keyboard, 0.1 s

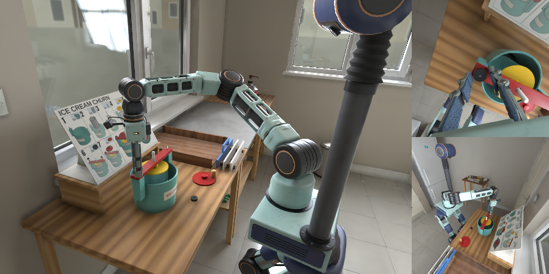R -221 472 784, 0 100 0, -36 0 93, 39. Base. Camera 687, 2 40 92, 100 -4 0

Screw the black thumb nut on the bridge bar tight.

-
